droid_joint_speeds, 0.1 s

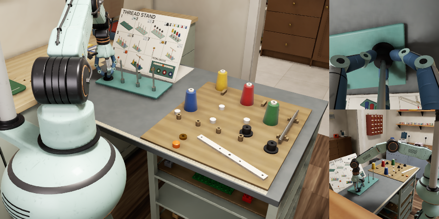R joints -36 64 55 -4 59 -17, 532 395 47, -1 -2 -100, 56 83 -2, 25, tips 0 -22 146, 18 9 146, -17 9 146. Torso joints 317. Base. Camera -457 -629 707, 69 49 -53, 57 -82 -2

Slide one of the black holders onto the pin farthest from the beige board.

[0.00, 0.00, 0.00, 0.00, 0.00, 0.00, 0.93, 0.000, -0.045, 0.021, 0.036, 0.037, 0.021, -0.042, 0.037, 0.020, 0.000, 0.000, 0.000, 0.00]
